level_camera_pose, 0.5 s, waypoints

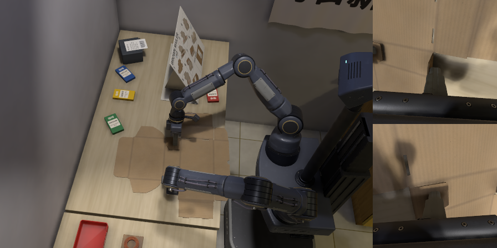R 32 1464 939, -1 93 -37, -3 -37 -93, 0. L 25 1426 713, 1 93 37, -3 37 -93, 0. Base. Camera 1485, 5 81 58, 100 -6 0
R508866485499593463497463407000 L506856428501593537497537407000 B500500500

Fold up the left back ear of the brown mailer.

R508867484499593463497463407000 L507864446501593537497537407000
